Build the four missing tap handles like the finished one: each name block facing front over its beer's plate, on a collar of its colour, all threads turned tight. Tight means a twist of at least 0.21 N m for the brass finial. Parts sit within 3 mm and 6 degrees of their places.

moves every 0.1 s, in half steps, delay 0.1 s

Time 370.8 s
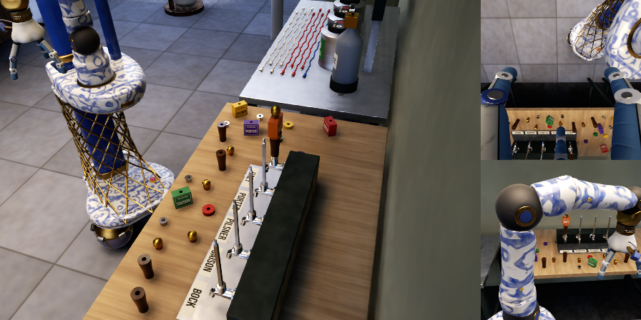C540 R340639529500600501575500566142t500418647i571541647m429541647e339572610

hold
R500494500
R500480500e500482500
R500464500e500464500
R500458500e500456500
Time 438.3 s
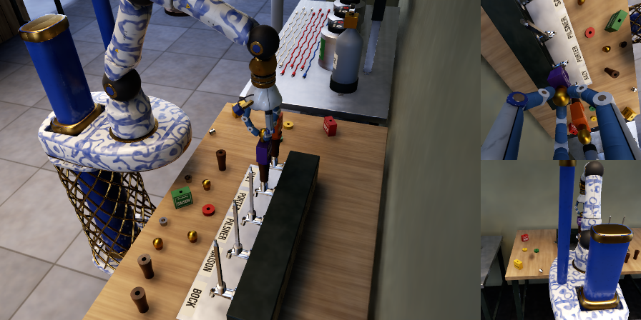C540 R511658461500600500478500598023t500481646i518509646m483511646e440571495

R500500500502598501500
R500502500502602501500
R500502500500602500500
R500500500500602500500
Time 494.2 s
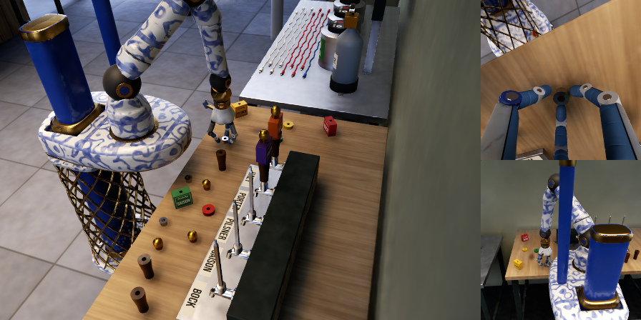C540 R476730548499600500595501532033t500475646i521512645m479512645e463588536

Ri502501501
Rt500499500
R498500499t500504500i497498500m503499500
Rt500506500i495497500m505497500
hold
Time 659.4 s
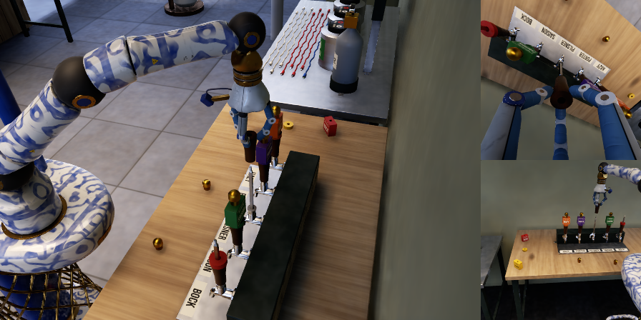C540 R502640433500600500531500595028t500478646i520511646m481510646e424589413

R500528500
R501530498
R501526498
R500526500
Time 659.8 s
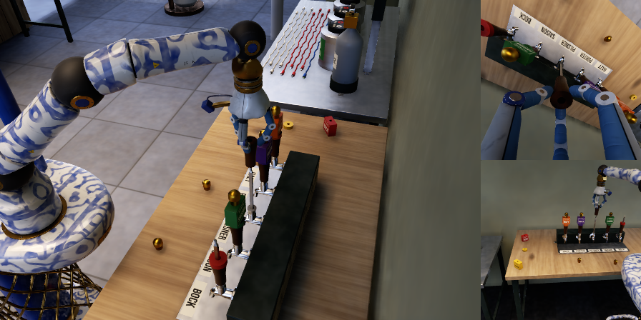C540 R502644433500600500531500595028t500478646i520511646m481510646e423589412

R499526502
R500530500
R500536500
R500542500
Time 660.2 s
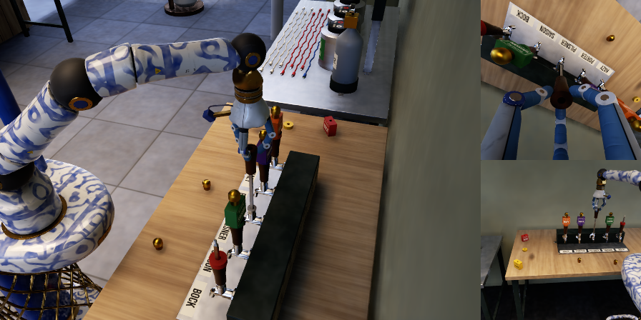C540 R502651433500600500531500595028t500478646i520511646m481510646e423589411

R500550500
R500560500499500497500
R501568498
R500574500500500500500
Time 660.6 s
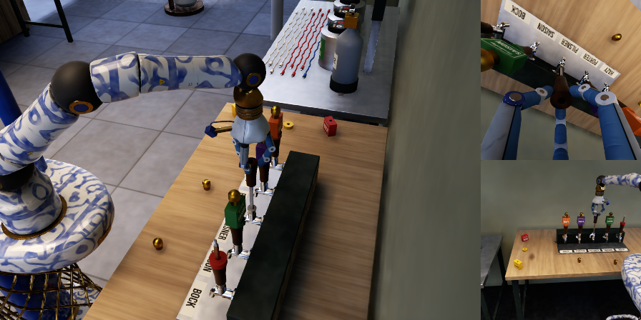C540 R502662433500600500531500595028t500478646i520511646m481510646e424590410

R500576500
R500564500
R500546500
R500532500
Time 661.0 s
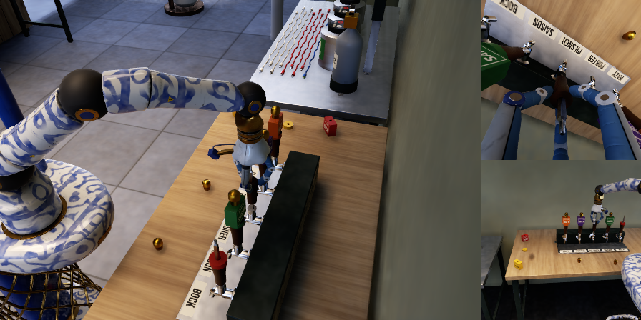C540 R502678433500600500531500595028t500478646i520511646m481510646e427594409

R500520500t500506498i492495497m508497497
R500510500t500502499i497498499m503499499
Rt500499500i500501500m499500500
Rt500499500i501501500m499501500
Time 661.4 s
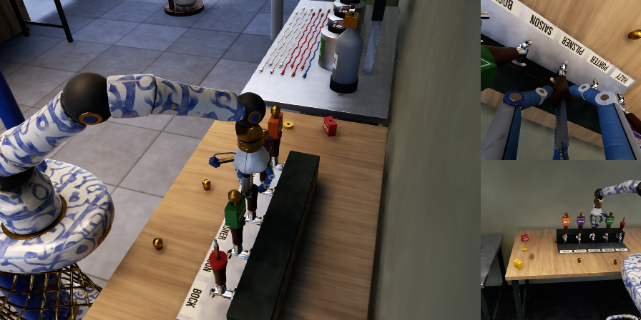C540 R502684433500600500531500595029t500478646i520511646m481511646e428595408

Rt500498500i501501500m498501500
Rt500498500i502501500m498501500
Rt500496500i504502500m497502500
Ri503502500m496502500
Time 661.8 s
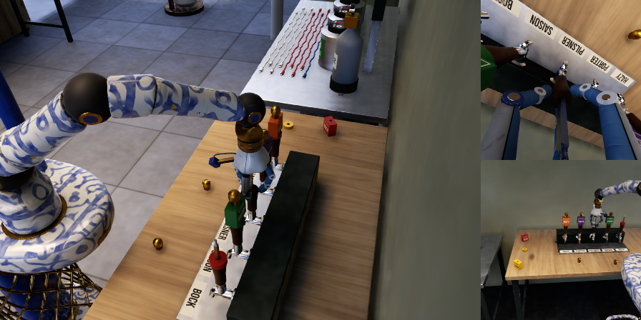C540 R502684433500600500531500595033t500475646i522513647m479512647e428595408

Ri502501500m497502500
Rt500499500
Rt500499500m499501500
Rm499501500
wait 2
Rt500497500i503502500m497502500
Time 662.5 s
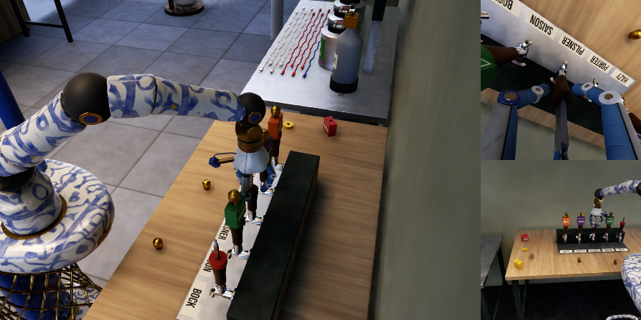C540 R502683433500600500531500595041t500471647i525514647m475514647e428595408

hold
hold
hold
R500488500t500495500i504502500m496502500
R500468500t500494500i505503500m495503500
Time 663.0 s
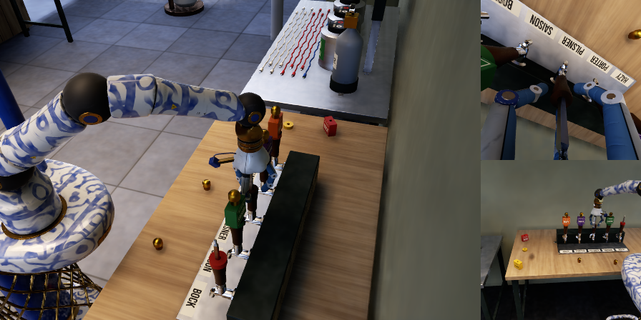C540 R502683433500600500531500595048t500468647i527516647m472516647e428595408

R498444499
R498420499t500497500
R497406501
R496402503
